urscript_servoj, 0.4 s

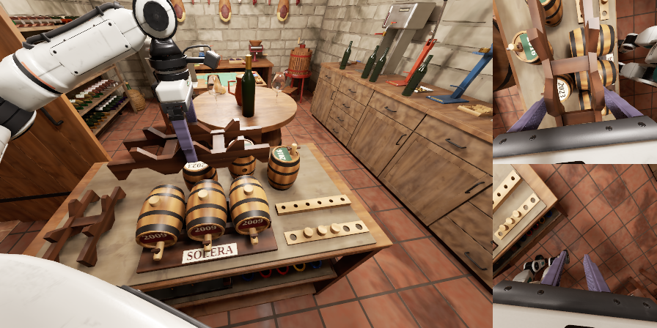R joints 97 86 -72 122 105 -111 59, 320 -389 269, 0 0 -100, -34 -94 0, 42. L joints 103 56 -79 100 101 -108 -15, 448 290 296, 2 -2 -100, -88 -48 -1, 112. Torso joints 399. Base. Head 20 42. Camera 149 29 555, 70 25 -67, 34 -94 0
servoj([1.6968, 1.4938, -1.2520, 2.1284, 1.8250, -1.9415, 1.0328]) # right
rq_move(171) # right
servoj([1.7965, 0.9730, -1.3832, 1.7382, 1.7700, -1.8864, -0.2594]) # left
rq_move(32) # left
set_torso([0.399])
set_base([0.000, 0.000, 0.0000])
set_head([0.3489, 0.7340])

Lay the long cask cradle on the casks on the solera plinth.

servoj([1.6947, 1.4949, -1.2535, 2.1299, 1.8229, -1.9381, 1.0323]) # right
servoj([1.7541, 1.0034, -1.3914, 2.0476, 1.8154, -1.8190, 0.0143]) # left
rq_move(52) # left
set_torso([0.400])
set_base([0.000, 0.000, -0.0002])
